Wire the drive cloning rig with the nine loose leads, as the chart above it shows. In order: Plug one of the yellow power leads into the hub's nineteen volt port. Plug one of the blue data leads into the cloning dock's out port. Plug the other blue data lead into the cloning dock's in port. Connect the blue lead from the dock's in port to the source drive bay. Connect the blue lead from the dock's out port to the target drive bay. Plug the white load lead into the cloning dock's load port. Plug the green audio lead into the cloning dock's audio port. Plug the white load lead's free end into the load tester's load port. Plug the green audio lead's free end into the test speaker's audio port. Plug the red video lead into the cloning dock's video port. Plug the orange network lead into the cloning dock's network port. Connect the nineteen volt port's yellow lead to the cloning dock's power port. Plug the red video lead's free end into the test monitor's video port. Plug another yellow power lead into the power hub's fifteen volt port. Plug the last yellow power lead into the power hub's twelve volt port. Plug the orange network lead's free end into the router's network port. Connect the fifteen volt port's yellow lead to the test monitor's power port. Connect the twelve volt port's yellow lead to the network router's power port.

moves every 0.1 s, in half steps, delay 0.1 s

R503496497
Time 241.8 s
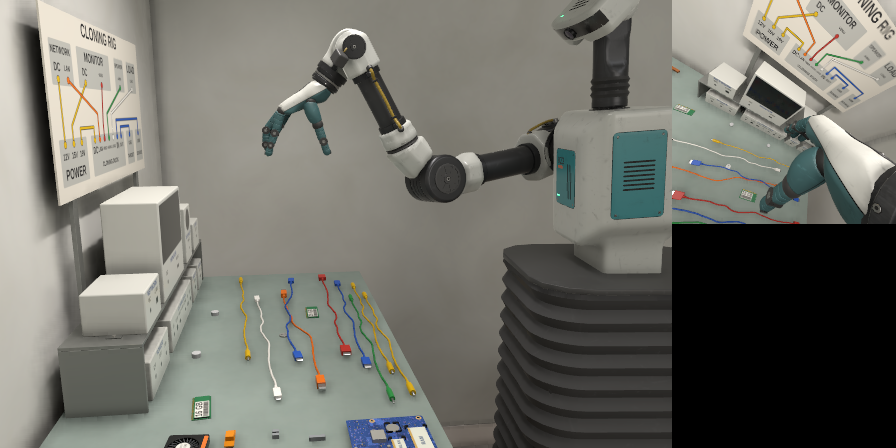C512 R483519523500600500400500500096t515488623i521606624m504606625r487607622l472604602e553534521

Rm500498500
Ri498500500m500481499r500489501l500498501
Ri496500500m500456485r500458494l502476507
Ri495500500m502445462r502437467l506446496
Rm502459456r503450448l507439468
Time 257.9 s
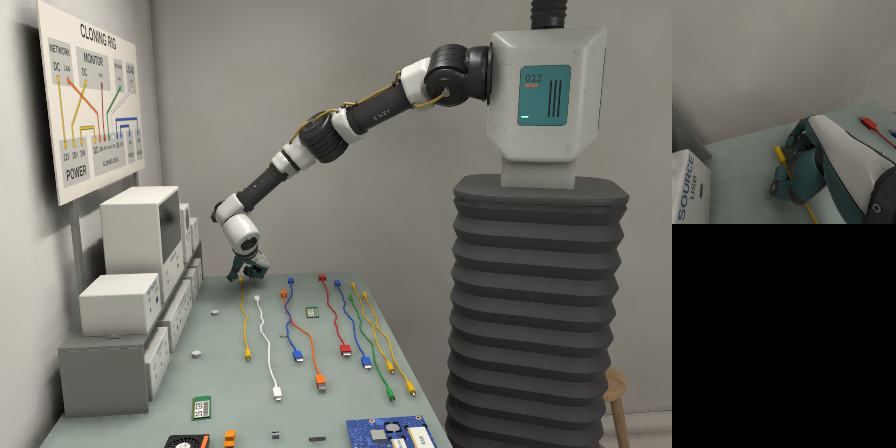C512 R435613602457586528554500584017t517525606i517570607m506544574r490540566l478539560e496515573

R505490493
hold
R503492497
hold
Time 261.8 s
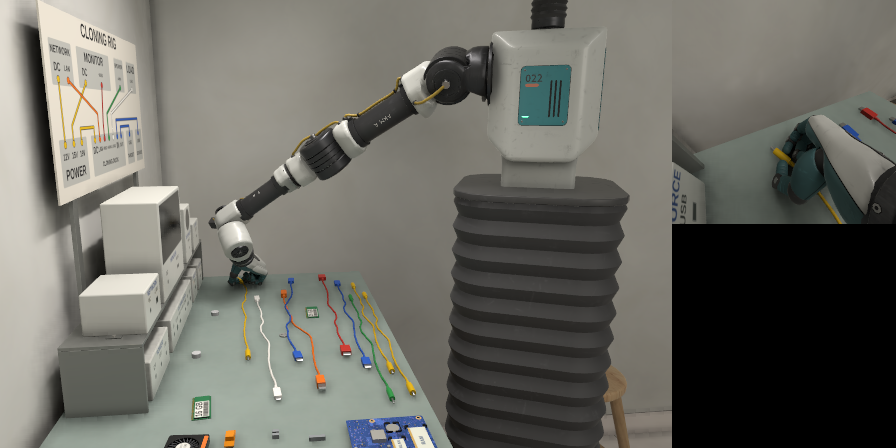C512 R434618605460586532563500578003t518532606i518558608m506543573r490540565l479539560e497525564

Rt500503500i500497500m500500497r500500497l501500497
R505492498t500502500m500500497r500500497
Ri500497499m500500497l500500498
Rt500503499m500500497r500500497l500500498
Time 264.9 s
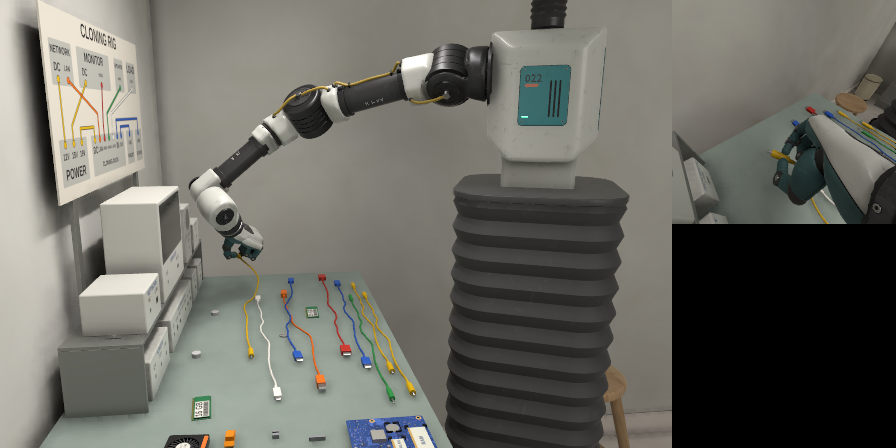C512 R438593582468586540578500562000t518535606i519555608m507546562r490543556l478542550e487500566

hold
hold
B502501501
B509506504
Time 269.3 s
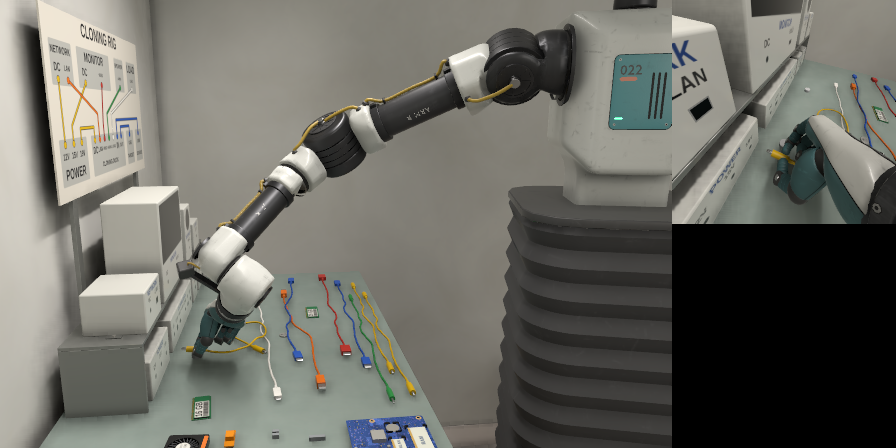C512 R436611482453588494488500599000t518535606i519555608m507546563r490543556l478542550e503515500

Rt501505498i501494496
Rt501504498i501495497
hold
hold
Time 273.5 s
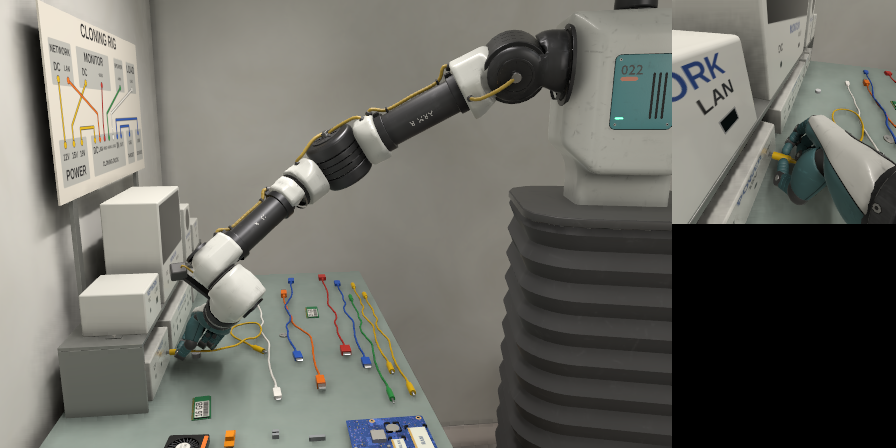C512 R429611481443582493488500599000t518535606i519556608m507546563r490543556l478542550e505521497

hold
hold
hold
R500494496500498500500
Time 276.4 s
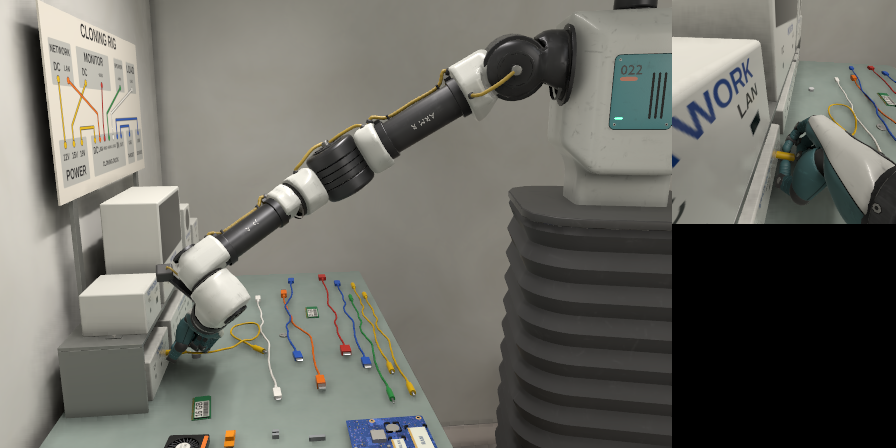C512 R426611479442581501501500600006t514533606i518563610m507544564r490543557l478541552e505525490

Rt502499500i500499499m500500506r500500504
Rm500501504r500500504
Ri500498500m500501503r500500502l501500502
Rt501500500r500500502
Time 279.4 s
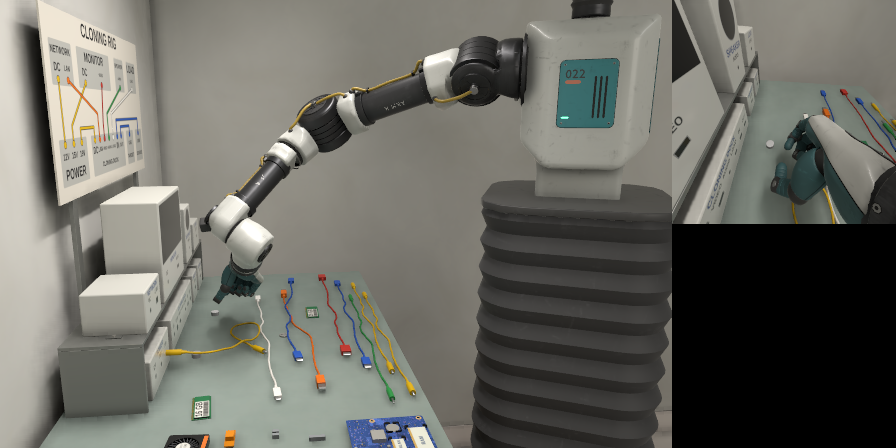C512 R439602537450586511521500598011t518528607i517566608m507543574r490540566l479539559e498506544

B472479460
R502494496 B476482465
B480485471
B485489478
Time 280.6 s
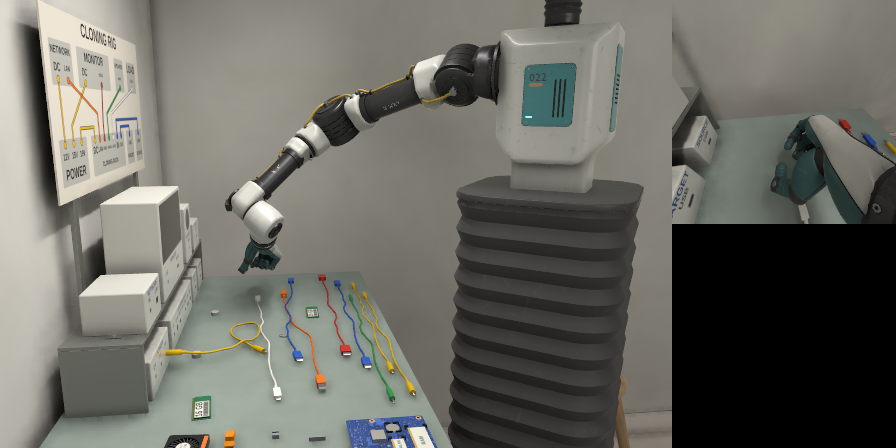C512 R444602584452586519537500593011t518528607i517566608m507543574r490540566l479539559e503506581

hold
hold
R511496500500510500500t500498500i500502500
R522496505500522500500
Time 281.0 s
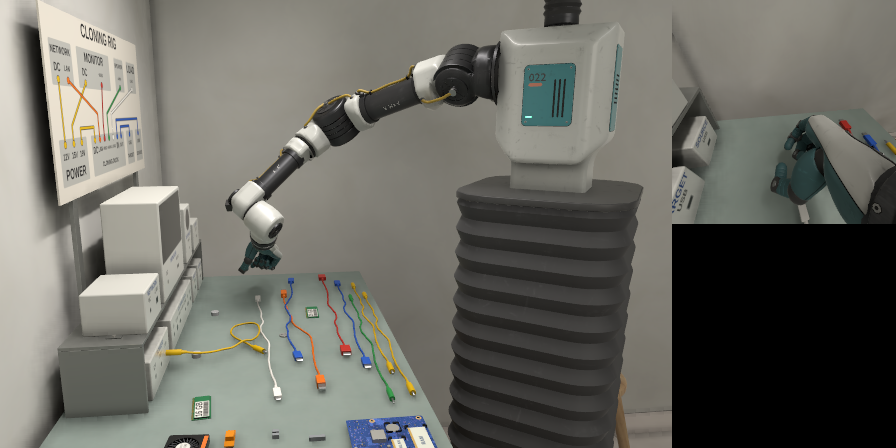C512 R444602584452586519537500593011t518528607i517566608m507543574r490540566l479539559e503506581

R536498511500536500500
R546498513500546500500
R556498517500556500500
R559498519500562500500
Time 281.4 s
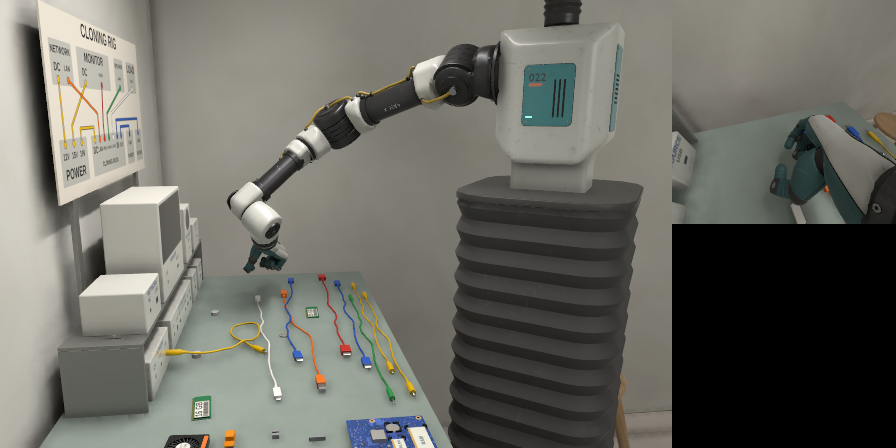C512 R450602587457586528555500583014t517527606i517568608m507543574r490540566l479539559e504508581

R562502522500566500500
R559508525500564500500
R550522530501560498500
R537534535501550498500
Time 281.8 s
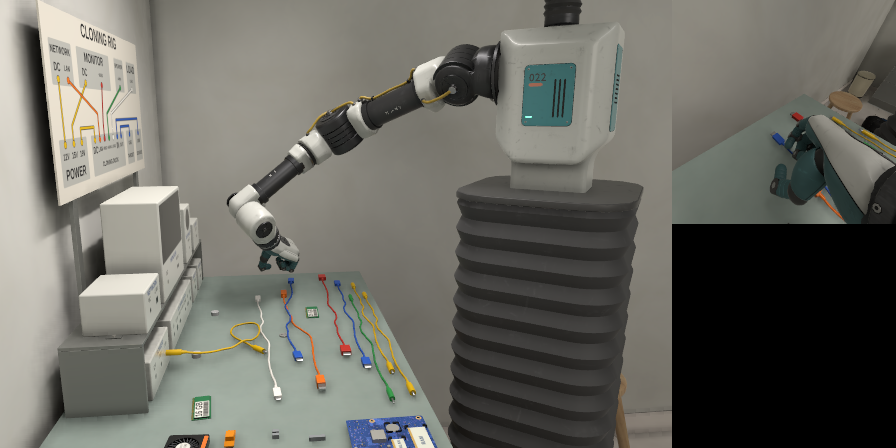C512 R462603592472586543585500553014t517527606i517568608m507544574r490540566l479539559e506512581

R525540533500538500500
R517534527502524501500
R508518512
R506504502500504500500
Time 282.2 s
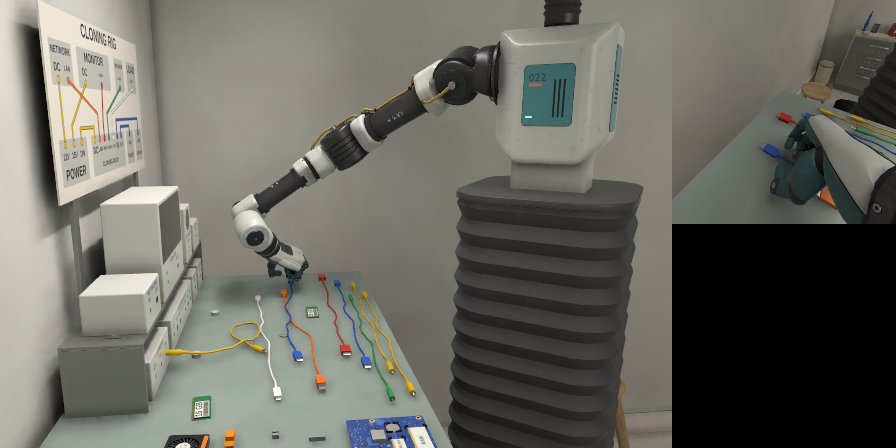C512 R468611599486586550596500528014t517527606i517568608m507544574r490540566l479539559e508521577

hold
hold
hold
hold
hold
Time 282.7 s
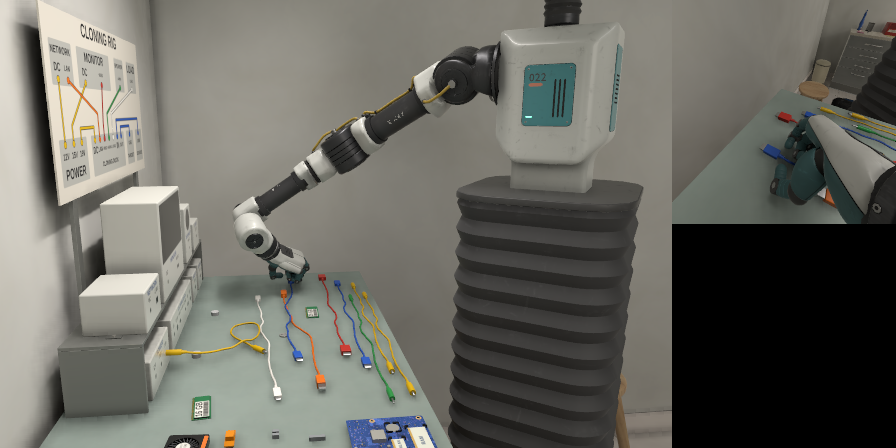C512 R468612600487586550597500526014t517527606i517568608m507544574r490540566l479539559e509523576

R503496499
R503498503
R506502507
R506502507
R506502507
R506500507502502501500
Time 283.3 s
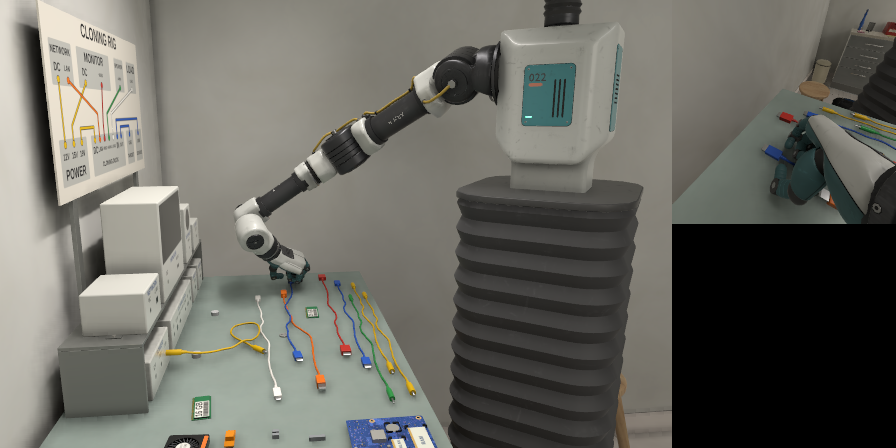C512 R469613601487586550597500526014t517527606i517568608m507544574r490540566l479539559e509523576

R506500507
R504500506
R504502506
R506502507
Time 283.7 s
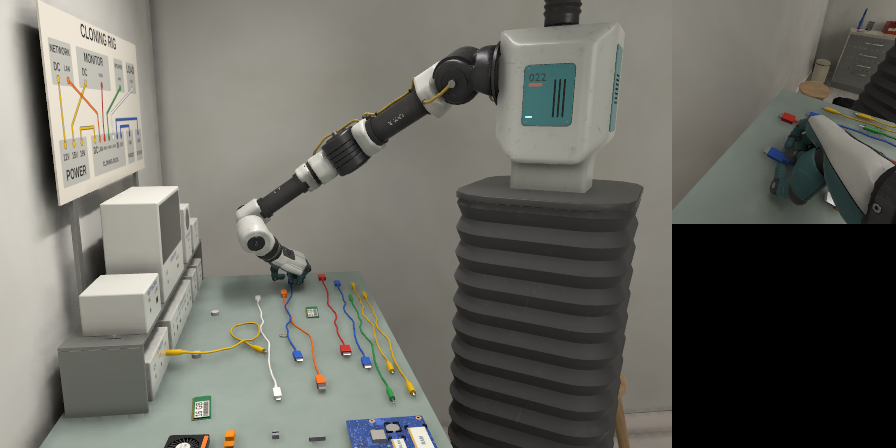C512 R469614603487586550597500525014t517527606i517568608m507544574r490540566l479539559e509524576

R507502505500502500500
R505504504
R502506501
R503508499
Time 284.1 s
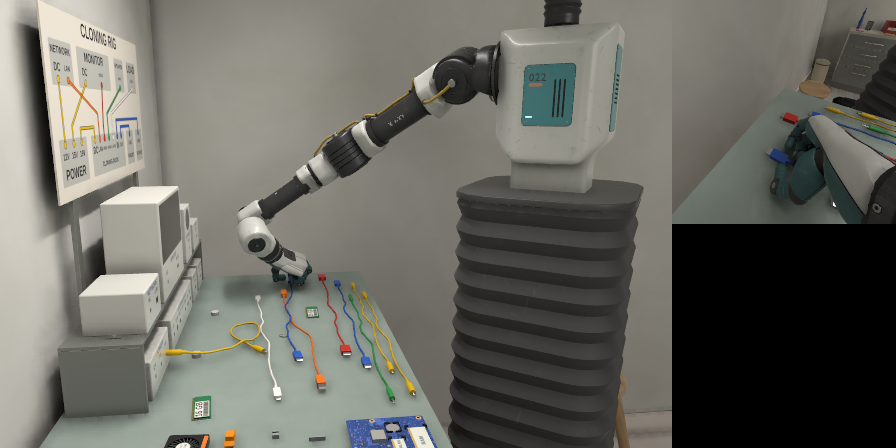C512 R470616604488586550597500524014t517527606i517568608m507544574r490540566l479539559e509525575

R503506499
R503506499
R503506499
R503494497
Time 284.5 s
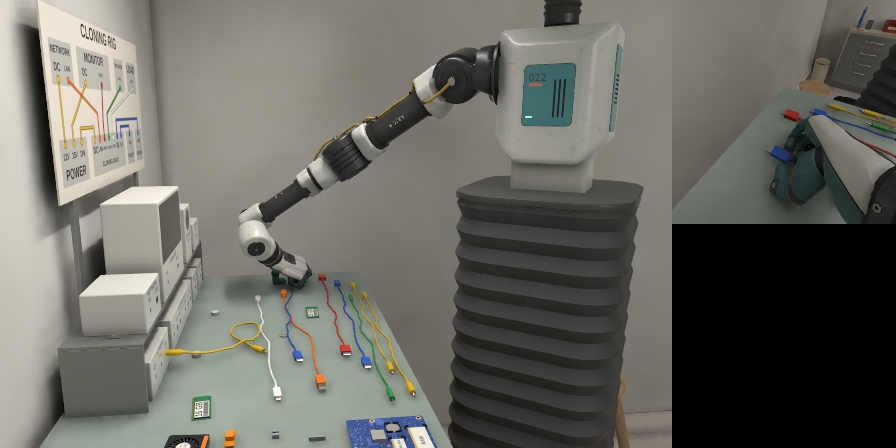C512 R469618605488586550597500524014t517527606i517568608m507544574r490540566l479539559e509527573

hold
Rt499499500
hold
hold
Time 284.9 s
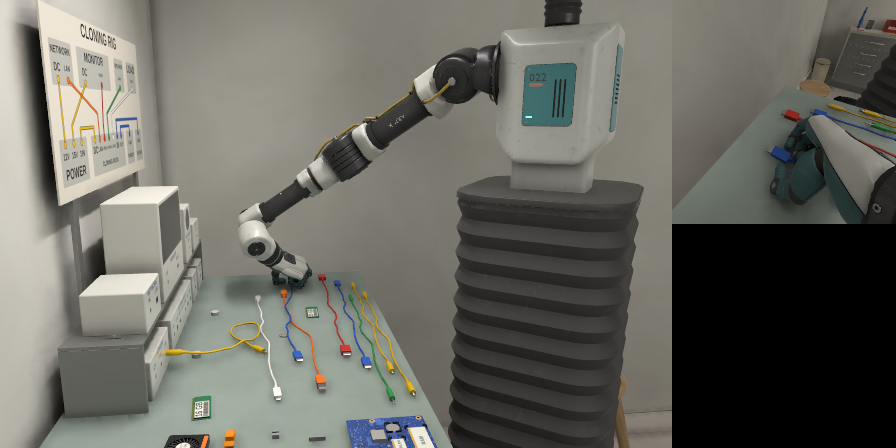C512 R469618605488586550597500524014t518526606i517568608m507544574r490540566l479539559e509527573

hold
Rt500505500i500495500
hold
R503496499i500495500
Ri500495500
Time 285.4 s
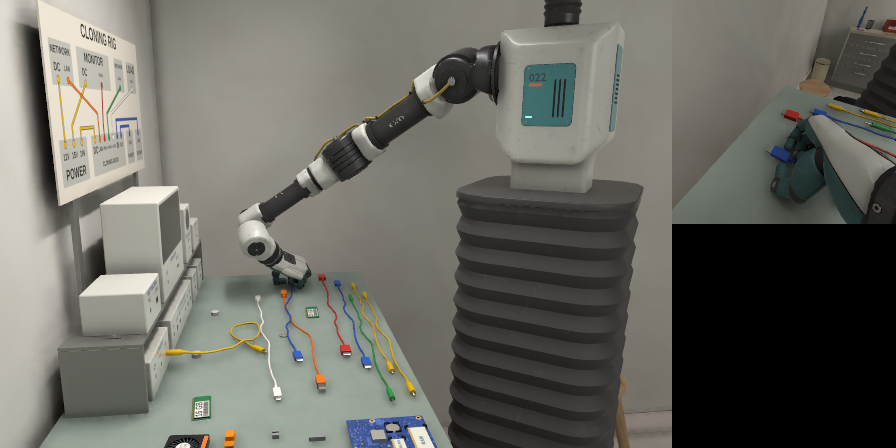C512 R469618605488586550597500524010t517529606i518564608m507543574r490540566l479539559e509527573

R503498497t500501500i501495500
Rt500502500i501495500
Ri500499500
R502496496t500502499i500497498
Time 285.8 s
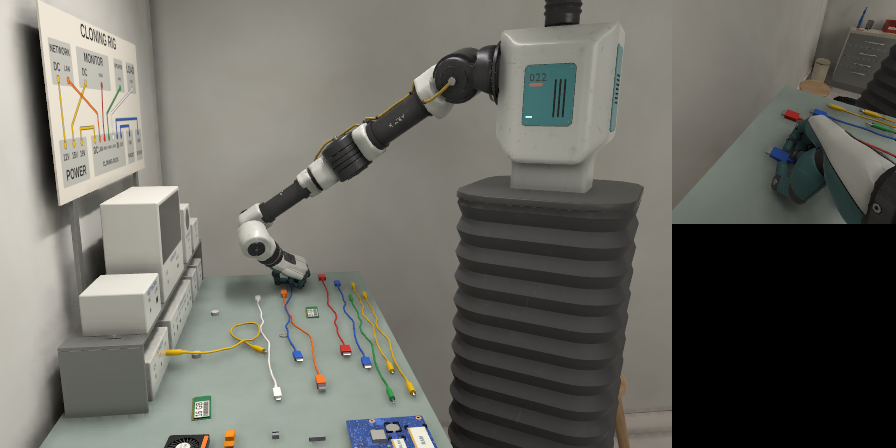C512 R470618605488586550597500524006t518531606i518560608m507543574r490540566l479539559e509527573

Rt501505497i501494496m500500497r500500497l500500498
Rt501508496i502491495l501500497
R503496497t500504498i501494497m500500497r500500497
Rt500503499i501495498m500500497r500500497l501501497
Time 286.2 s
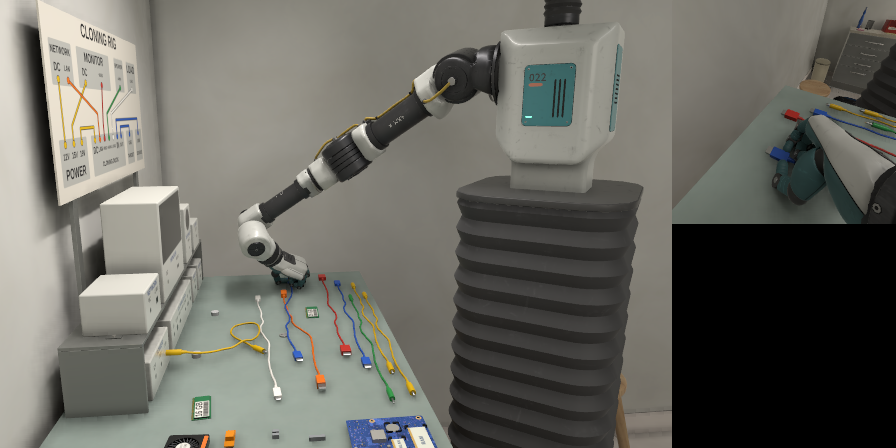C512 R469618605488586550597500524004t518533605i518560607m507544572r490540564l479539558e509527573

Rt500501499i500496498m500500497r500500497
Rt500502499m500500497r500500497l500500498
Rt500501499m500500497r500500497l500500498
Rt500502499m500500497l500500498
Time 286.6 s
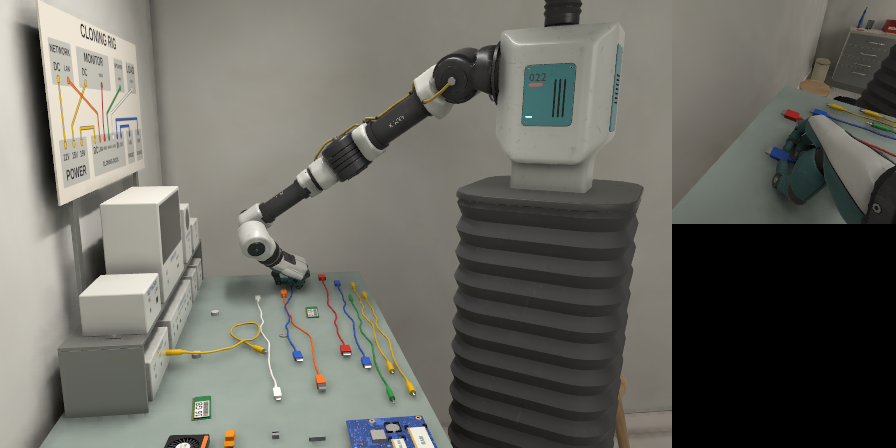C512 R469618605488586550597500524004t518533606i518560607m507544568r490540560l479539554e509527573

R503490497t500506497i501492496m500500497r500501498l500501498
R502480496t501511494i503487493m500501498
R500470496499496502500t501512493i503486492m500501498l500501499
R496466489499490502500t500507496i501490495m500501498r499501499l500501499
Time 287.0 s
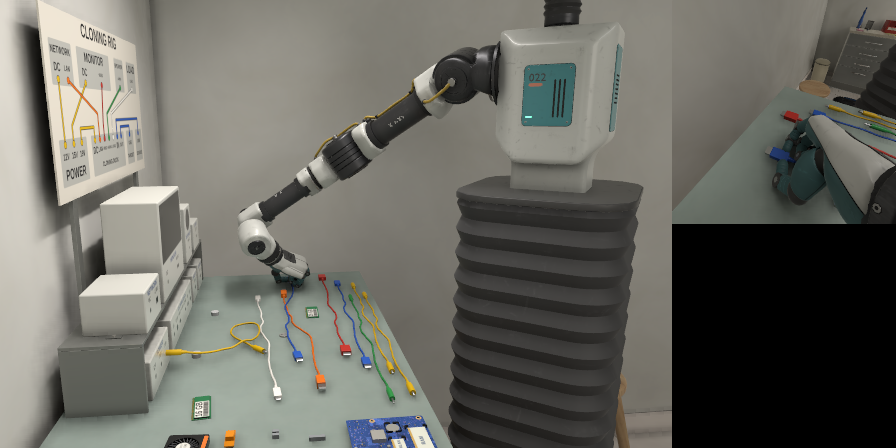C512 R469616604488586550597500524004t518533606i521560608m507544564r491541558l479540552e509526574

R490464478500480500500t501505497i498492495
R483462464501468498500l500501499
R477458453501458498500r500501499
R474454445500452500500t500507497i501490495
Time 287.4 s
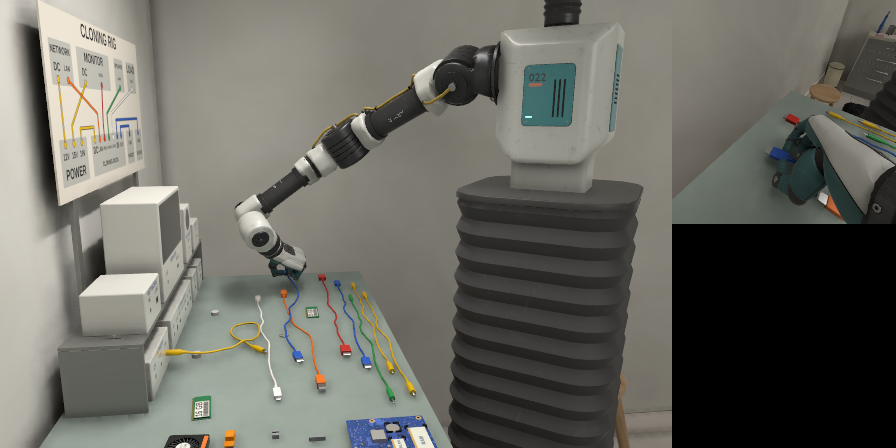C512 R467610600480586547592500540004t518533606i518560608m507545562r490542557l478542551e509519579

R471454442500448500500t500509495i502489493r500502499
R471460442500448500500t501511494i503487492
R470468444501448498500t501513493i503485491
R468474443503448499500t501514492i503484490
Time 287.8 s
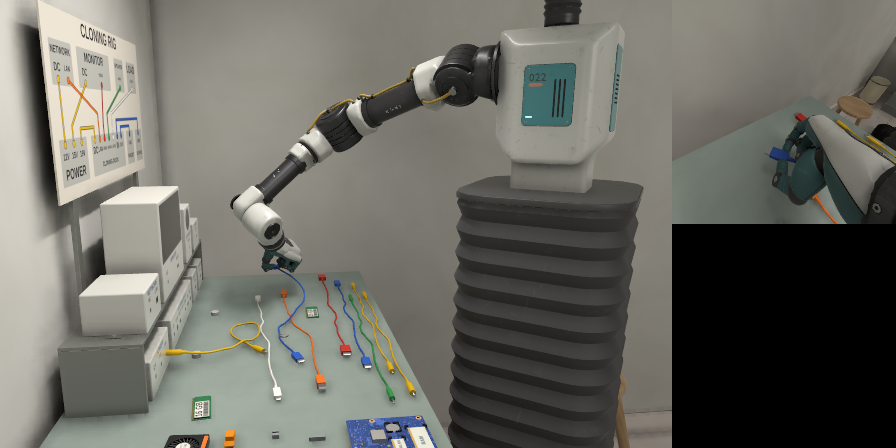C512 R460603589465586538573500568004t518533606i520560608m507545562r490543556l478542551e505509582

R470480444503448499500t501510494i500487492
R472486449500452500500t501506497i500491495m500501499r500500499l500500499
R477492457500462500500
R484494467500472500500t500506497
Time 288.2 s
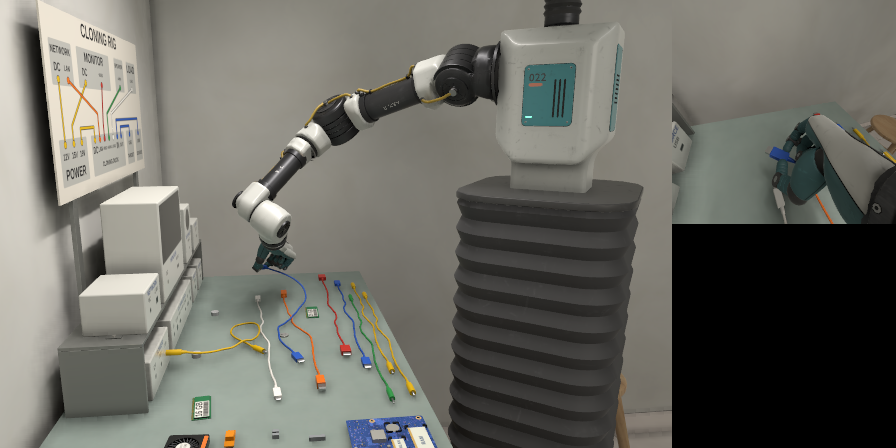C512 R454600578455586525546499589005t518533606i518560608m507546562r490543555l478542550e503505581

R490496478500482500500m500499501l500500501
hold
hold
hold
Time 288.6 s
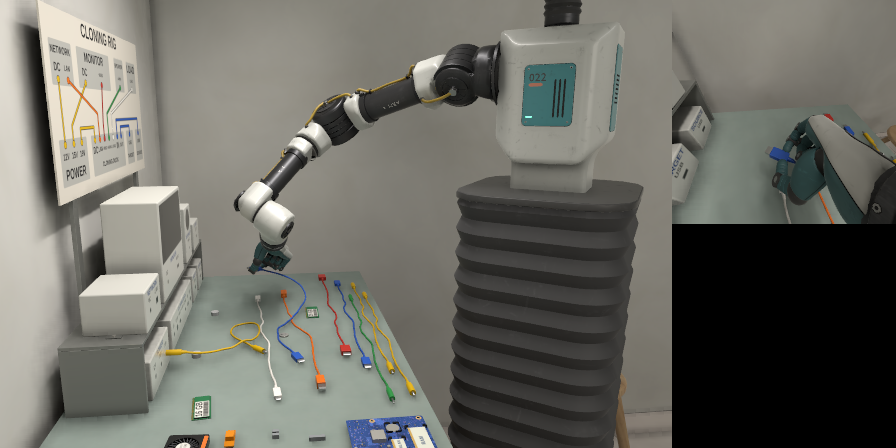C512 R452600574453586520536499593004t518533606i518560608m507545563r490543555l477542551e503505581

B500500501
B498498511
B493495528
R501496498 B489491545
B488489554
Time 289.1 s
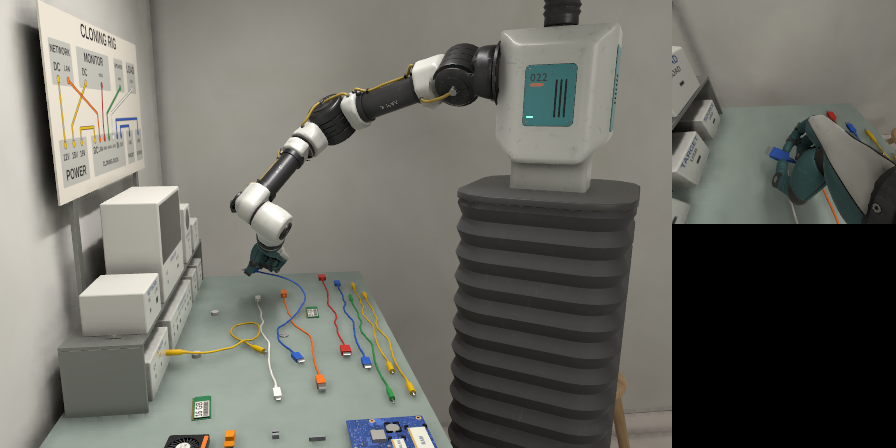C512 R448600568452586517531499595004t518533606i518560608m507545563r490543555l477542551e500505578

B488489556
B489491548
B492494533
hold
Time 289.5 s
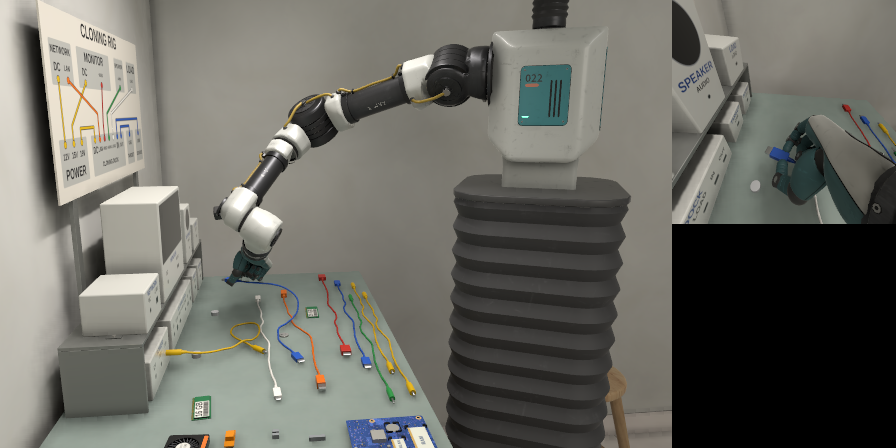C512 R440600551450586510517499599004t518533606i518560608m507545563r490543555l477542551e490505568

hold
hold
hold
hold
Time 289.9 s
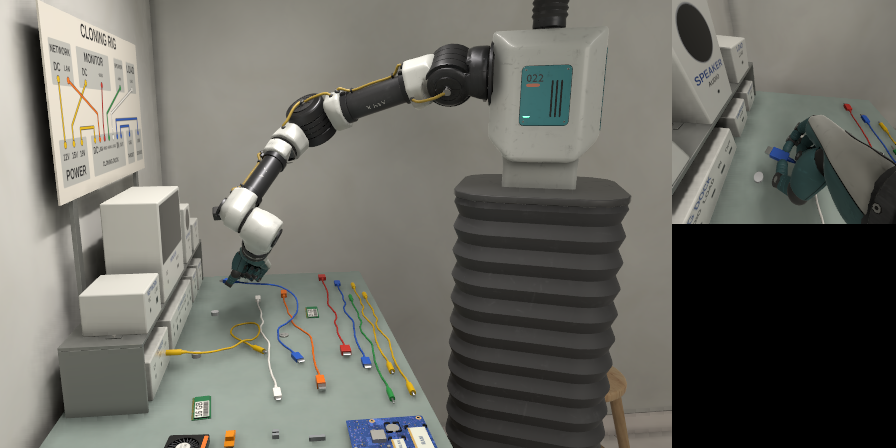C512 R441599549449586509516499599004t518533606i518560608m507545563r490543555l477542551e489505566

hold
hold
hold
hold
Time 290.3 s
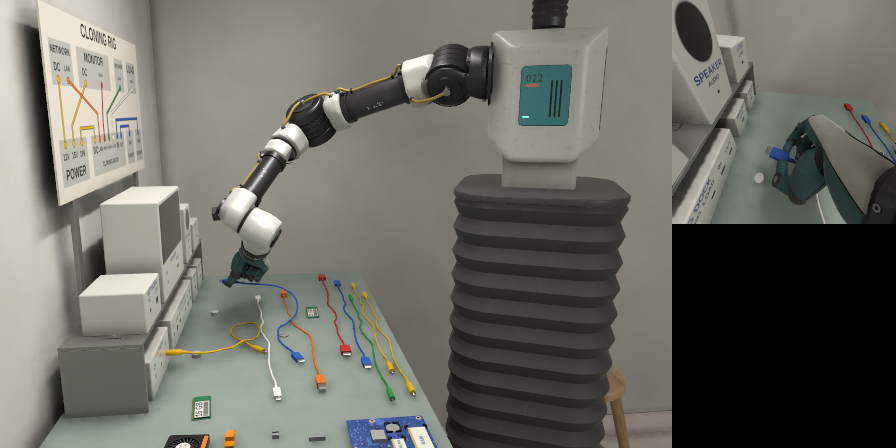C512 R440600549450586509516499599004t518533606i518560608m507545563r490543555l477542551e489505566

R501500507500490500500
R499508517502480501500
R493516527502470501500
R487520531502466501500
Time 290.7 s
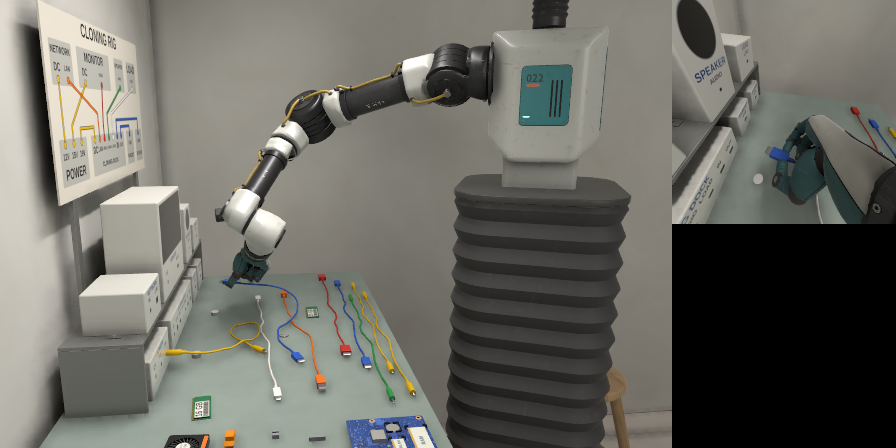C512 R440601551449586505508498600004t518533606i518560608m507545563r490543555l477542551e489503566

R473524523502470501500
R461524514502478501500t500508496i502490494r500500501l501500500
R453524504500488500500t500510494i503488492
R451522498t500512493i503486491
